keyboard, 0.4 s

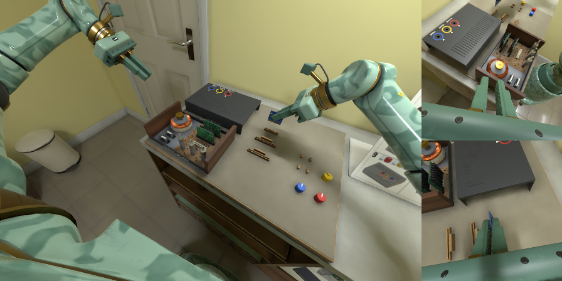R 223 316 380, -53 77 36, 56 0 83, 4. L -211 215 465, 68 71 -17, -24 0 -97, 14. Base. Head 24 49. Camera 1265, 0 76 65, 100 0 0

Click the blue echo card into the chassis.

R> a82 r35 s24 x4
